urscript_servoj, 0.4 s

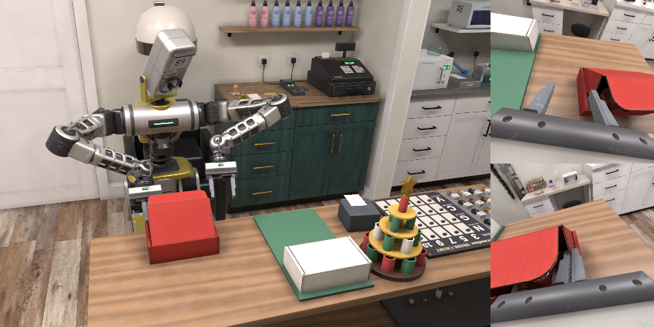R joints 103 30 -128 130 15 -87 124, 478 -119 103, 91 -4 -42, -5 -100 -1, 2. L joints 115 49 -125 137 27 -64 98, 466 142 148, 82 -15 -55, -21 -98 -4, 62. Torso joints 403. Base. Camera 1695 -226 906, -84 31 -44, 33 94 3
servoj([1.7901, 0.5182, -2.2262, 2.2676, 0.2682, -1.5232, 2.1566]) # right
rq_move(251) # right
servoj([2.0029, 0.8513, -2.1856, 2.3884, 0.4729, -1.1145, 1.7140]) # left
rq_move(111) # left
set_torso([0.403])
set_base([0.000, 0.000, 0.0000])

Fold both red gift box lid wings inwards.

servoj([1.7882, 0.5189, -2.2273, 2.2667, 0.2656, -1.5210, 2.1590]) # right
rq_move(255) # right
servoj([2.1904, 0.9375, -2.1814, 2.2891, 0.9279, -0.8071, 1.1614]) # left
